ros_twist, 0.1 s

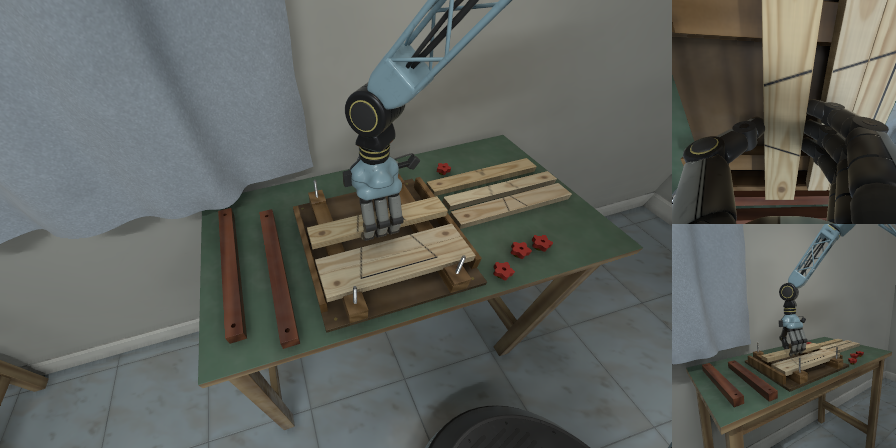R 706 12 850, -3 1 -100, -95 32 4, 49, tips 0 -36 175, 30 35 178, 0 35 178, -30 35 177. Base. Camera 330 337 1385, 58 -34 -74, -56 -83 -5

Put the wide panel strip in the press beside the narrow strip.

twist: {linear: {x: 0.005, y: -0.002, z: -0.019}, angular: {x: 0.00, y: 0.00, z: 0.05}}
gripper: {position: 0.033}
thumb: {thumb_x: 0.000, thumb_y: 0.000, thumb_z: 0.000}
index: {index_x: 0.000, index_y: 0.000, index_z: 0.000}
middle: {middle_x: 0.000, middle_y: 0.000, middle_z: 0.000}
ring: {ring_x: 0.000, ring_y: 0.000, ring_z: 0.000}
cmd_vel: {linear: {x: 0.000, y: 0.000}, angular: {z: 0.00}}
